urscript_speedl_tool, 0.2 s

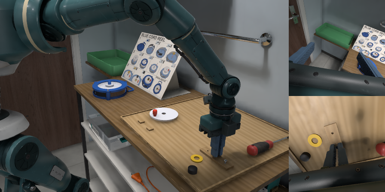R 214 424 608, 1 100 0, 90 -1 44, 8. L -593 41 1247, 58 38 72, 78 1 -63, 110. Base. Camera 459, 0 38 93, 100 0 0

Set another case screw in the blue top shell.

speedl(in_tool([0.000, 0.000, 0.000, 0.00, 0.00, 0.00]), a=5) # right
rq_move(255) # right
speedl(in_tool([0.000, 0.000, 0.000, 0.00, 0.00, 0.00]), a=5) # left
rq_move(0) # left
set_base([0.000, 0.000, 0.00])
